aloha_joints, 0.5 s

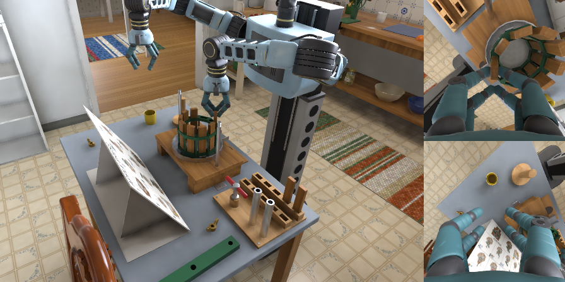R joints 119 48 -104 89 -71 98 76, 504 -248 291, 0 0 -100, -81 59 0, 36, tips 19 -26 131, 19 26 131, -19 26 131, -19 -26 131. L joints 117 29 -105 113 -68 81 44, 381 58 210, -2 2 -100, 82 -58 -2, 6, tips 19 11 130, 19 -11 130, -19 -5 129, -19 6 129. Torso joints 629. Base. Camera 908 786 734, -47 -66 -59, -83 56 4
[2.037, 0.510, -1.835, 1.980, -1.195, 1.411, 0.766, 0.05, 0.019, 0.011, 0.130, 0.019, -0.011, 0.130, -0.019, -0.005, 0.129, -0.019, 0.006, 0.129, 2.074, 0.833, -1.812, 1.549, -1.244, 1.709, 1.332, 0.32, 0.019, -0.026, 0.131, 0.019, 0.026, 0.131, -0.019, 0.026, 0.131, -0.019, -0.026, 0.131, 0.629, 0.000, 0.000, 0.000]

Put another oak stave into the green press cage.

[2.003, 0.507, -1.865, 1.995, -1.243, 1.371, 0.779, 0.00, 0.019, 0.000, 0.125, 0.019, 0.009, 0.120, -0.019, 0.010, 0.121, -0.019, -0.009, 0.121, 2.074, 0.834, -1.812, 1.551, -1.244, 1.709, 1.332, 0.33, 0.019, -0.026, 0.131, 0.019, 0.026, 0.131, -0.019, 0.026, 0.131, -0.019, -0.026, 0.131, 0.629, 0.000, 0.000, 0.000]
